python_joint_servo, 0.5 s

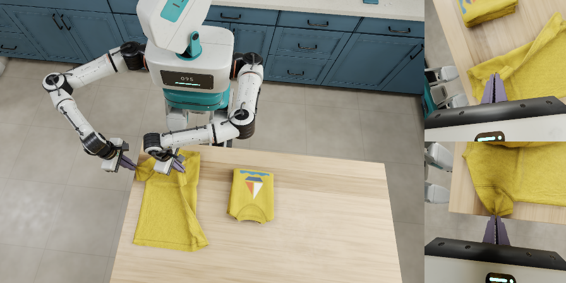R joints 90 58 -90 106 100 -79 -42, 445 -219 31, 0 26 -97, 100 -2 -1, 4. L joints 105 0 -98 76 103 -100 153, 448 3 90, 0 26 -97, 98 -19 -5, 3. Torso joints 315. Base. Camera 771 170 1155, -40 -5 -92, -11 99 0
right.servo_j([1.577, 1.016, -1.573, 1.853, 1.752, -1.384, -0.727])
right.gripper.move(0.004)
left.servo_j([1.831, -0.002, -1.714, 1.329, 1.791, -1.750, 2.669])
left.gripper.move(0.003)
torso.move(0.315)
base.move(0.000, 0.000, 0.000)

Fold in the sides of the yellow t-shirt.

right.gripper.move(0.001)
left.servo_j([1.867, -0.035, -1.767, 1.304, 1.822, -1.768, 2.621])
left.gripper.move(0.001)
